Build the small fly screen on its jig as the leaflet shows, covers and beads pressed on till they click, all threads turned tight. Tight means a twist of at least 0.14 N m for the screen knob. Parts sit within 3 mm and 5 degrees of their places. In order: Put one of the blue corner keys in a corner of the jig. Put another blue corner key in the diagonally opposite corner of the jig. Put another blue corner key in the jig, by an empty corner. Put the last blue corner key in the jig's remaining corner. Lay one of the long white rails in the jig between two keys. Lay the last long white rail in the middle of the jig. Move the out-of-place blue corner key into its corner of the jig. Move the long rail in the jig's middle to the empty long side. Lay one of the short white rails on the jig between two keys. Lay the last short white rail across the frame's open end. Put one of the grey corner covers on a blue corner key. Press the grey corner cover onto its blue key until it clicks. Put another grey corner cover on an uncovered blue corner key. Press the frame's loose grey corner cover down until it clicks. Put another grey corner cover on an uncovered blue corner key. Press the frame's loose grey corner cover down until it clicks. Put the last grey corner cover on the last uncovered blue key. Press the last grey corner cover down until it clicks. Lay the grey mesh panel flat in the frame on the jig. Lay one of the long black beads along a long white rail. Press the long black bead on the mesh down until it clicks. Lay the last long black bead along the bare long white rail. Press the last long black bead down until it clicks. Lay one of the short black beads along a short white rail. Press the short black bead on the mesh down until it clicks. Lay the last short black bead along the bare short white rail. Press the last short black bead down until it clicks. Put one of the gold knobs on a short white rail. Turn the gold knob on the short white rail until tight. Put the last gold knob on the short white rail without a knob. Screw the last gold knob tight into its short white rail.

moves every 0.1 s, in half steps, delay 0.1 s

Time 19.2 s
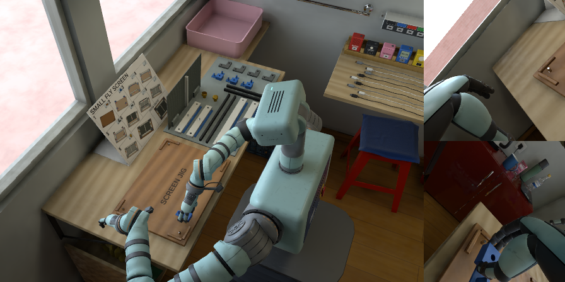C548 R478824448491599506447500415027t513519604i518558605m503559605e536790528 L418811426491599505590510457081t513510603i518411604m503410605e464764344

B505522504
B503515503
B502507501
hold
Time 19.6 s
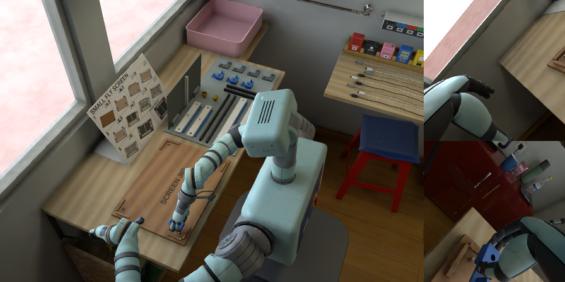C548 R472824441491599505448500415027t513519604i518558605m503559605e528790519 L412811417491599505590510458081t513510603i518411604m503410605e459764334

hold
hold
hold
hold
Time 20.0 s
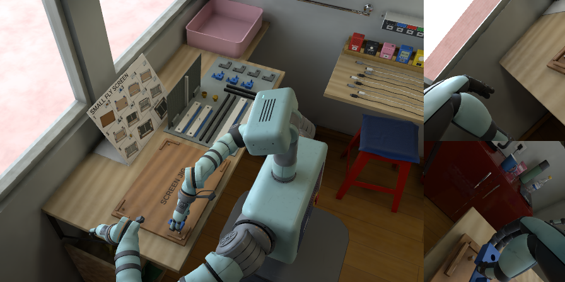C548 R472824441491599505448500415027t513519604i518558605m503559605e527790519 L413810418491599505590511458081t513510603i518411604m503410605e459764334

hold
hold
hold
R506508500500496502500
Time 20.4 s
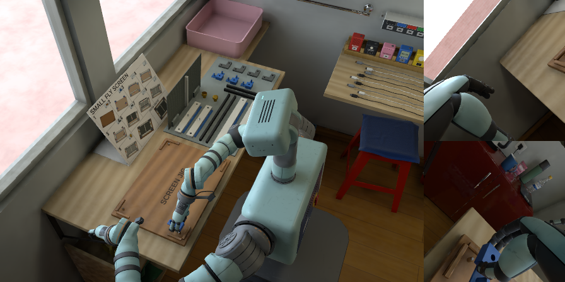C548 R472824441491599505448500415027t513519604i518558605m503559605e527790519 L412811417491599505590510458081t513510603i518411604m503410605e459764334

R508520496500492504500
R506522494500494504500
R506518496
R504510498500498502500
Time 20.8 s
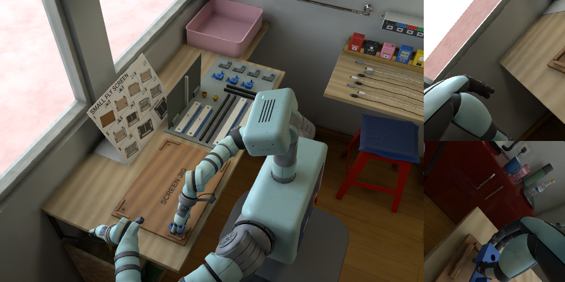C548 R473829440489599505451499413027t513519604i518558605m503559605e529792518 L412811418491599505590511458081t513510603i518411604m503410605e459764334

hold
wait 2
R504498500
R504502500
R502504500498500498500
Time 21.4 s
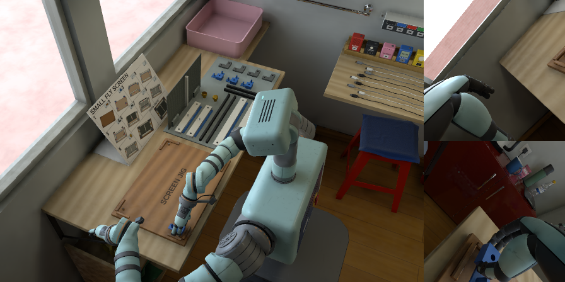C548 R473830439488599505452499412027t513519604i518558605m503559605e530793518 L412811418491599505590511458081t513510603i518411604m503410605e459764334

R502506502
R502508502
R502508502
R504508500
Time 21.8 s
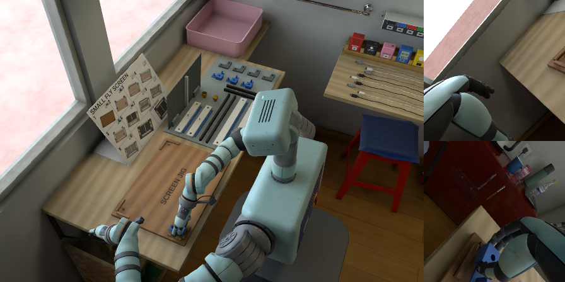C548 R473832440489599504452499412027t513519604i518558605m503559605e530793518 L412811418491599505590511458081t513510603i518411604m503410605e459764334

R504508500
R502508500
R502508500
hold
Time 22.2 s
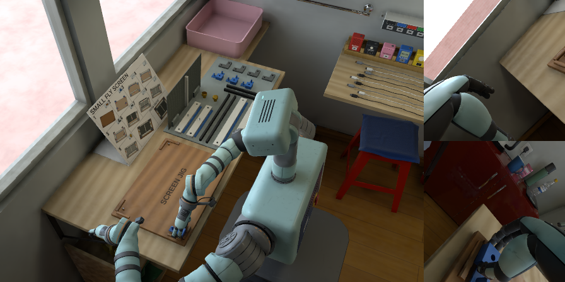C548 R473834439489599504452499412027t513519604i518558605m503559605e531794517 L412811418491599505590511458081t513510603i518411604m503410605e459764334

R502500502
hold
hold
R502498500
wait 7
Rt501514497i500491498m500494499
Rt500504499i500497499m500498499
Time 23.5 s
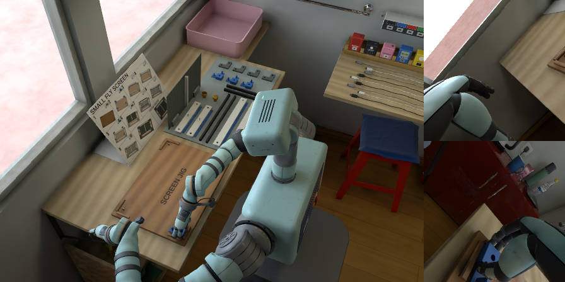C548 R473835439489599504452498412027t513519604i517558605m503559605e531795517 L412811418491599505590511458081t513510603i518411604m503410605e459764334

R502500502t500499500i500501500m500501500
Rt500499500i500502500m500502500
Rt500499500i500503500m500502500
Rt500498500i500503500m500503500
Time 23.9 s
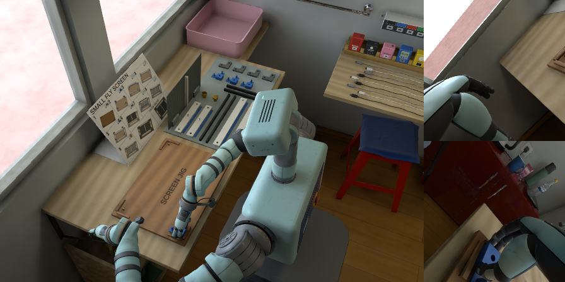C548 R473835439489599504452498412031t512516604i518559605m503561605e531795517 L412811417491599505590511458081t513510603i518411604m503410605e459764334

Rt500495500i500508500m500506500
Ri500509500m500504500
Ri500510500
Rt500499500i500505500m500501500
Ri500500501
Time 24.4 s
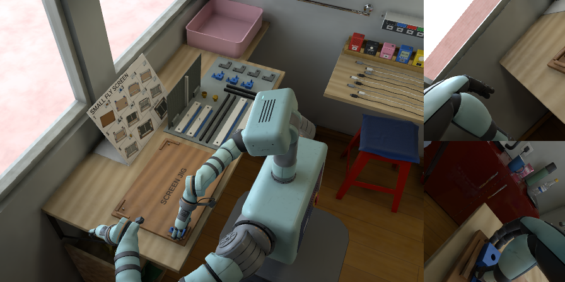C548 R473835440489599504452498412042t512512604i518567605m503566605e531795517 L412811418491599505590510458081t513510603i518411604m503410605e459764334

hold
Ri500498500
hold
R502496500i500499500
R502490500
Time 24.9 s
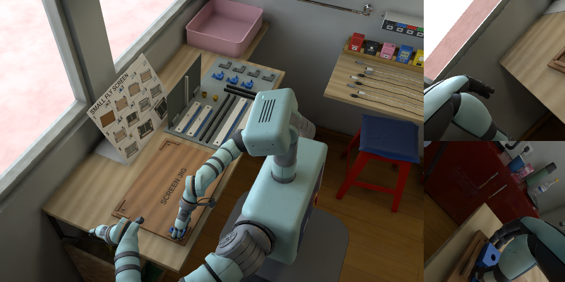C548 R473835439489599504452499412042t512512604i518567605m503567605e531795517 L412811418491599505590511458081t513510603i518411604m503410605e459764334

R504480500
R504470502
R506462508
R516464534
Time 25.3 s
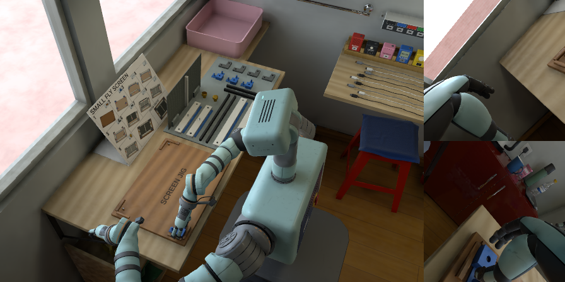C548 R473832439489599504452498412042t512512604i518567606m503567605e530793518 L412811417491599505590511458081t513510603i518411604m503410605e459764334

R530470562
R540480584500502500500
R546490598
R548496604e580468570
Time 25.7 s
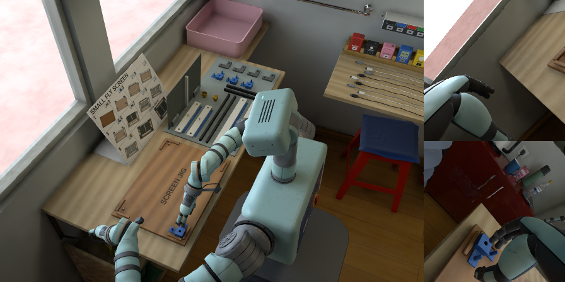C548 R478825451489599504451498413042t512512604i518567606m503567605e537788529 L412811418491599505590510458081t513510603i518411604m503410605e459764334

R548498602e584462564
R546496602e584454558
R546496602502500498500
R546496600
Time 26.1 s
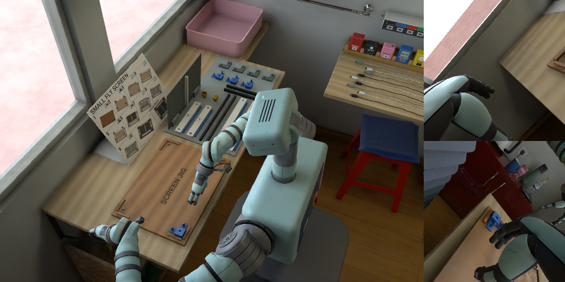C548 R487825471489599504451498413042t512512604i518567606m503567605e556780543 L412811418491599505590511458081t513510603i518411604m503410605e459764334

R546496600
R548498602
R546498602500502500500
R546496600
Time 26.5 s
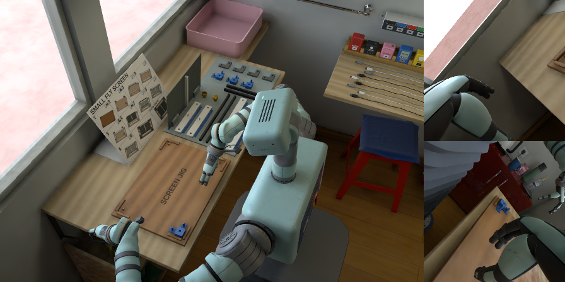C548 R499825496489599505451499413042t512512604i518567606m503567605e574765552 L412811418491599505590511458081t513510603i518411604m503410605e459764334

R546496598502500498500
R546496600502500498500
R546496600
R546496598
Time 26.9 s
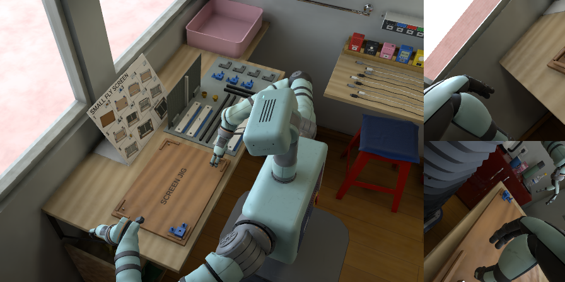C548 R509824519490599505450499413042t512512604i518567606m503567605e587751553 L412811418491599505590511458081t513510603i518411604m503410605e459764334

R546496598
R546496600
R546496600502502498500
R546494598
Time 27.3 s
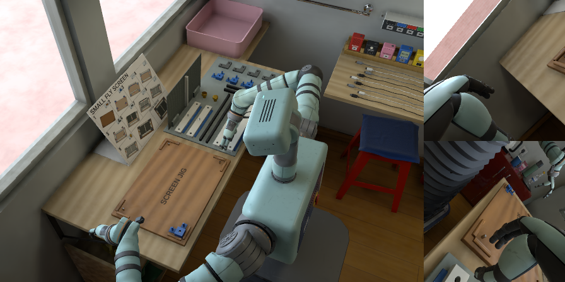C548 R518824538490599505450499413042t512512604i518567606m503567605e595744552 L412811418491599505590511458081t513510603i518411604m503410605e459764334

R546494598
R546496598
R544496596e502532498
R542496594e498552498
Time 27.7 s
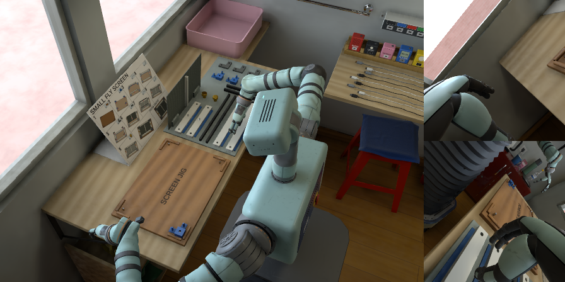C548 R529823563490599505450500414042t512512604i518567606m503567605e597743551 L412811418491599505590511458081t513510603i518411604m503410605e459764334

R542498586e494558496
R536498572e484554498
R526498554e480544498
R514498526
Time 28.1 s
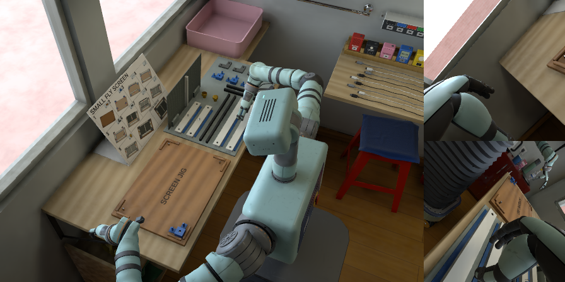C548 R538822583490599505450499414042t512512604i518567606m503567605e595754550 L413810418491599505590511458081t513510603i518411604m503410605e459764334

hold
R500496498
hold
B500499500
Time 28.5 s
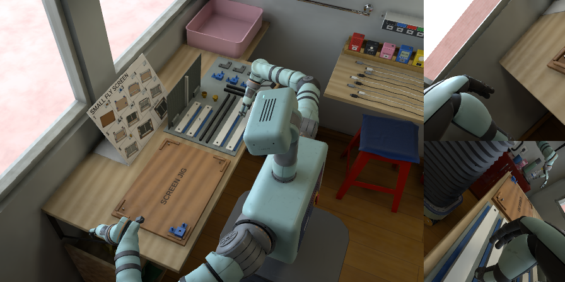C548 R540823586491599505450500414042t512512604i518567606m503567605e594757550 L413811418491599505590510458081t513510603i518411604m503410605e459764334

B502493500
R500498498 B505481500
B508469500
B510458500
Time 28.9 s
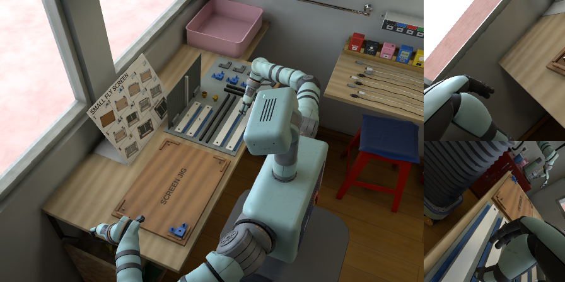C548 R540821589491599507450501414042t512512604i518567606m503567605e594757554 L413811420491599505590511458081t513510603i518411604m503410605e459764338

B513449500
B514443500
B515440500
B515439500
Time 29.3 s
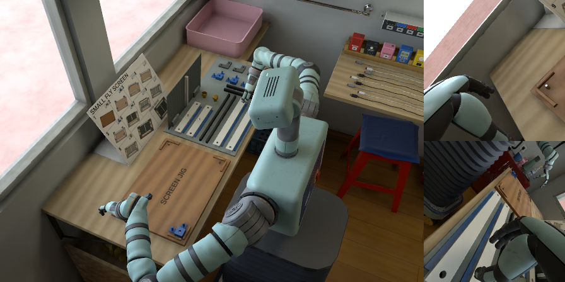C548 R544823612491599506450500414042t512512604i518567606m503567605e598757576 L417811444491599505590510458081t513510603i518411604m503410605e463764360

B515442500
B513447500
B512453500
B509462500
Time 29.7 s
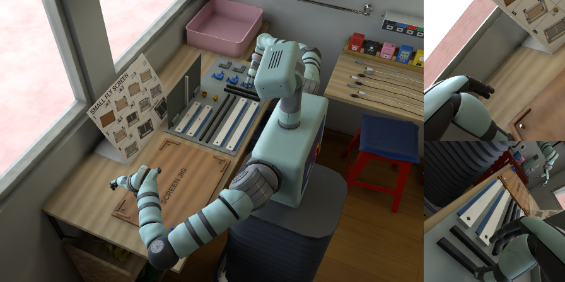C548 R549823638491599505450500414042t512512604i518567606m503567605e604757602 L422810470491599504590510458081t513510603i518411604m503410605e468764385

B507473500
B504486500
hold
hold
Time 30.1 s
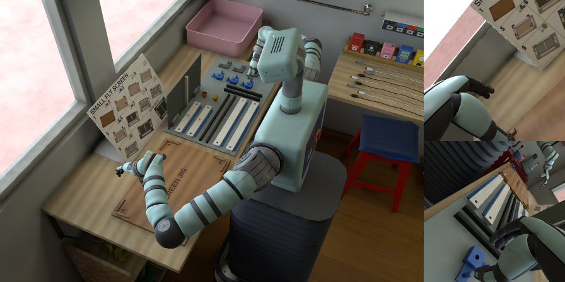C548 R552823651491599505450500414042t512512604i518567606m503567605e606756614 L425810483490599504590510458081t513510603i518411604m503410605e471764397

hold
hold
hold
hold
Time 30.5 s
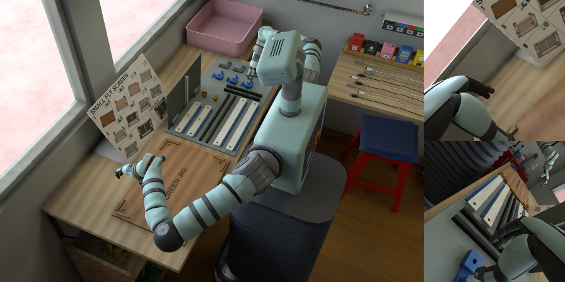C548 R551822649491599506450501414042t512512604i518567606m503567605e606757614 L424811481491599505590511458081t513510603i518411604m503410605e471764398

hold
hold
hold
R496516492
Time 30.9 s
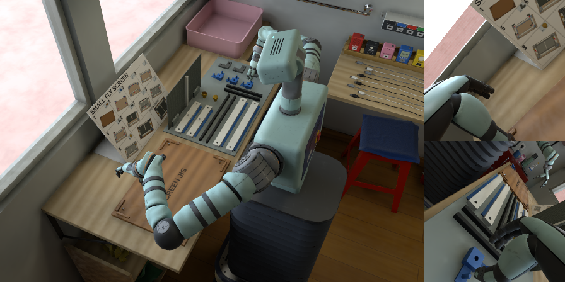C548 R552823650491599506450500414042t512512604i518567606m503567605e606757614 L425810482491599505590510458081t513510603i518411604m503410605e471764398

R492540492e486542494
R492548492e484548492
R494544492
R496534494
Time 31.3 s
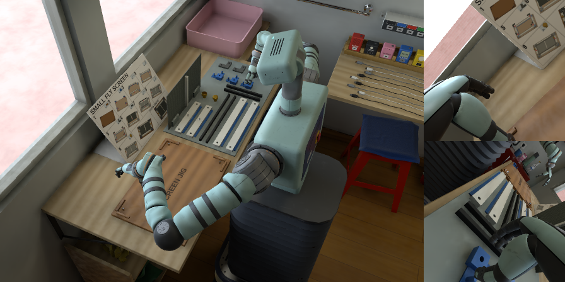C548 R550830649491599505450500414042t512512604i518567606m503567605e604764613 L425811482491599505590510458081t513510603i518411604m503410605e471764398

R500526496
R502512496
hold
hold
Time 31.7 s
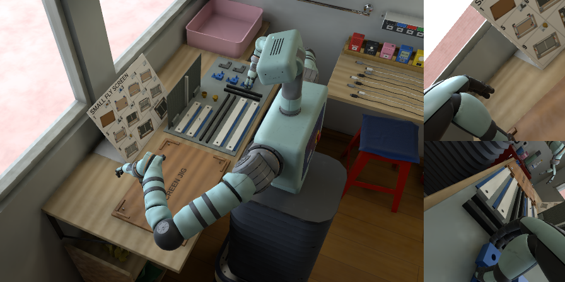C548 R550837649491599506450500414042t512512604i518567606m503567605e602768612 L425811482491599505590511458081t513510603i518411604m503410605e471764398

Rt500503500i500497500m500498500
Rt500505500i500495500m500496500
Ri500495500m500496500
Rt500505500i500494500m500496500
Rt500504500i500494500m500496500
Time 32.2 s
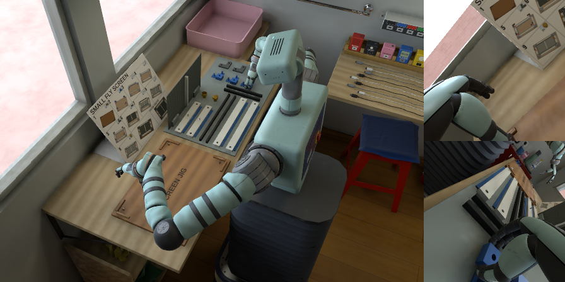C548 R550836649491599506450500414035t512515604i517563606m503563605e602768612 L425811482491599505590511458081t513510603i518411604m503410605e471764398

Rt500504500i500494500m500496500
Rt500499500i500499500m500495501
Rt501507499i500495499m500499500
R500498498t501516496i500490497m501498499
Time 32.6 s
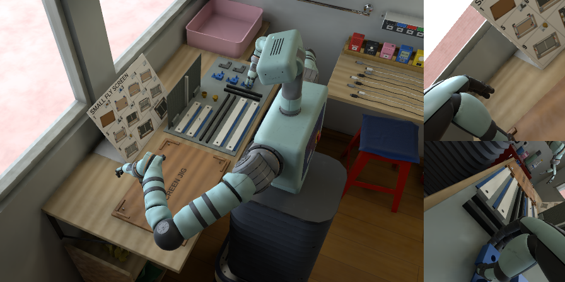C548 R550836649491599506450500414030t512517605i518558606m503560605e602768612 L425811482491599505590511458081t513510603i518411604m503410605e471764398

Rt502523494i500486496m501496498
Rt502521494m500495498
Rt502522494i499486496m500493498e496518494
Rt502521494e496532488
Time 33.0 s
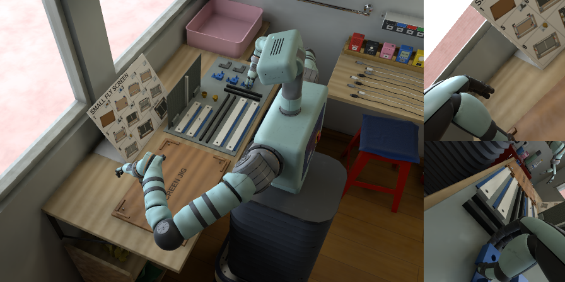C548 R550837649491599506450500414027t512519604i518557606m504560605e601768612 L425811482491599505590511458081t513510603i518411604m503410605e471764398

Re494536486
Re490538486
R500490498e494530488
R500468498500502500500e506506496
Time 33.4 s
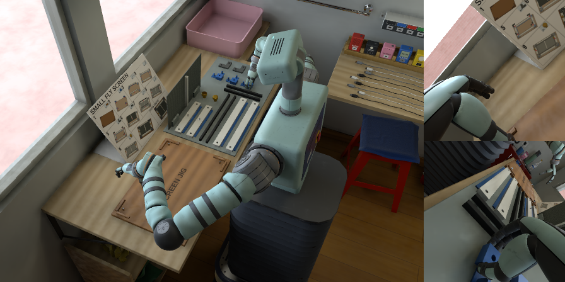C548 R550837649491599506450500414027t512519604i518557606m503559605e601775609 L425811482491599505590511458081t513510603i518411604m503410605e471764398

R502448498500508500500
R502442498500522500500
R502444496500532500500
R502444496500536500500
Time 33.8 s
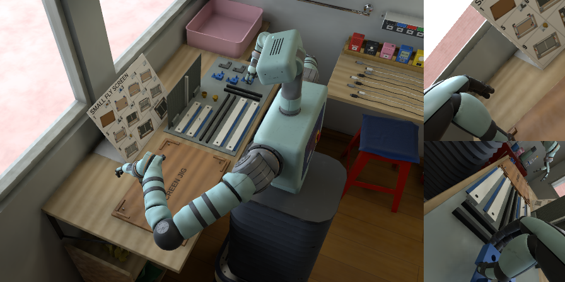C548 R550828649492599506443500418027t512519604i518557606m503559605e606774609 L424811482491599505590510458081t513510603i518411604m503410605e471764398

R500446498500536500500e538488490
R500448498500536502500
R500446498500538502500
R498446496500538500500
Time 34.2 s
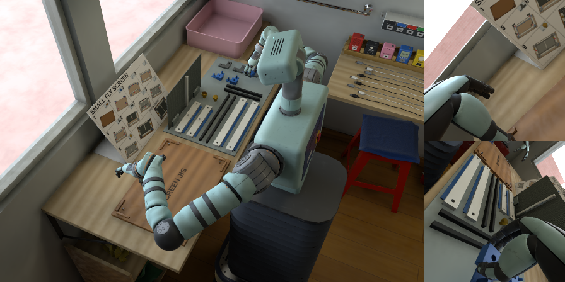C548 R550818649494599509425501434027t512519604i518557606m503559605e615770607 L425810482491599505590511458081t513510603i518411604m503410605e471764398

R496448494500536500500
R492448490498536502500
R486450486498536502500
R478456484500536500500
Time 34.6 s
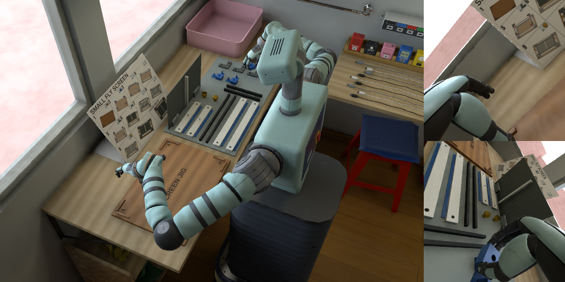C548 R548805648496599510408501462027t512519604i518557606m503559605e623764605 L425810482491599505590511458081t513510603i518411604m503410605e471764398

R472460480500536500500
R468468474500538500500
R464476470500538502500
R462484470500536502500
